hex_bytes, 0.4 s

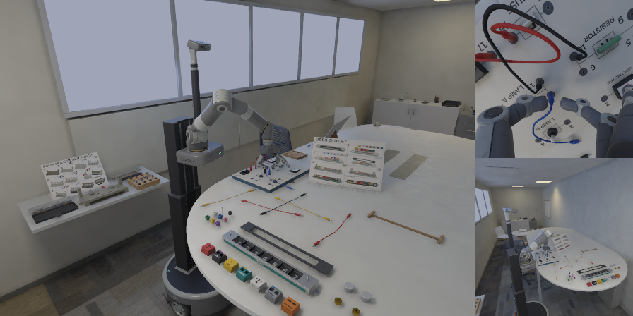R 199 730 1762, 9 100 1, 99 -9 10, 20, tips 0 -22 158, 30 122 159, 0 21 160, -30 122 160. Base. Camera 798, -1 35 94, 100 2 0

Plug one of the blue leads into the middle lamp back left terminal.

96F811714800800800DDB80080080080080080080080080080080F7EF800800800
